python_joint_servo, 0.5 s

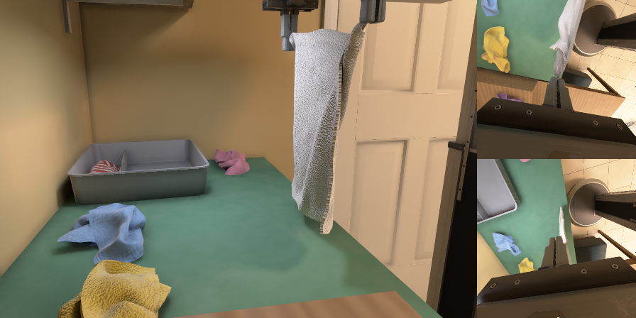R joints 102 12 -109 128 -70 0 113, 378 -97 364, 0 0 -100, -100 -2 0, 2. L joints 110 34 -119 139 -66 -1 -79, 372 237 377, 0 0 -100, -100 -2 0, 3. Torso joints 943. Base. Camera 617 674 301, -16 -96 -24, -99 16 0
right.servo_j([1.788, 0.204, -1.896, 2.233, -1.219, 0.004, 1.972])
right.gripper.move(0.002)
left.servo_j([1.927, 0.596, -2.080, 2.423, -1.153, -0.024, -1.373])
left.gripper.move(0.003)
torso.move(0.943)
base.move(0.000, 0.000, 0.000)

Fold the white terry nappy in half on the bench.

right.gripper.move(0.000)
left.servo_j([1.927, 0.596, -2.080, 2.424, -1.154, -0.024, -1.375])
left.gripper.move(0.000)
